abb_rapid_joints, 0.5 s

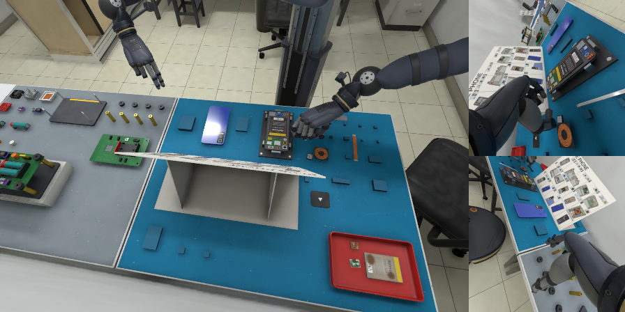R joints -17 53 2 107 85 -69 -69, 353 -331 113, 0 1 -100, 29 96 1, 94, tips 15 -8 124, 24 101 126, 6 102 125, -10 40 66, -21 39 60. L joints -44 58 -35 128 129 31 -130, 215 218 57, 36 16 -92, -66 74 -13, 15, tips 18 -26 106, 17 -67 108, 6 -44 74, -10 -40 66, -21 -39 59. Torso joints 844. Base. Camera 633 324 649, -34 -36 -87, -65 76 -5
T_ROB_R: MoveAbsJ [-16.6,52.8,1.6,106.9,85.3,-68.6,-68.6], vmax, fine, tool0;
T_ROB_R: g_MoveTo 94.5;
T_ROB_R: Set_thumb [14.6,-8.1,124.2];
T_ROB_R: Set_index [23.8,101.0,125.6];
T_ROB_R: Set_middle [6.1,101.7,125.5];
T_ROB_R: Set_ring [-9.8,40.5,66.0];
T_ROB_R: Set_little [-21.5,38.7,59.7];
T_ROB_L: MoveAbsJ [-43.6,58.0,-34.6,127.6,129.2,30.7,-129.8], vmax, fine, tool0;
T_ROB_L: g_MoveTo 14.6;
T_ROB_L: Set_thumb [17.5,-25.8,106.3];
T_ROB_L: Set_index [17.2,-67.4,108.1];
T_ROB_L: Set_middle [6.4,-43.6,74.2];
T_ROB_L: Set_ring [-9.8,-40.1,66.3];
T_ROB_L: Set_little [-20.9,-38.8,59.2];
Set_torso [844.1];
Set_base [0.0,0.0,0.0];

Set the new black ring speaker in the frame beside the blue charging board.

T_ROB_R: g_MoveTo 94.6;
T_ROB_R: Set_thumb [14.6,-8.7,124.0];
T_ROB_R: Set_index [23.8,101.1,125.8];
T_ROB_R: Set_ring [-9.8,40.5,66.2];
T_ROB_R: Set_little [-21.3,38.7,59.7];
T_ROB_L: MoveAbsJ [-47.8,49.5,-29.3,128.1,131.3,38.2,-121.1], vmax, fine, tool0;
T_ROB_L: Set_thumb [17.5,-26.3,107.0];
T_ROB_L: Set_index [17.7,-67.9,108.0];
T_ROB_L: Set_middle [6.3,-43.8,73.8];
T_ROB_L: Set_ring [-9.8,-40.1,66.4];
T_ROB_L: Set_little [-20.9,-38.8,58.7];
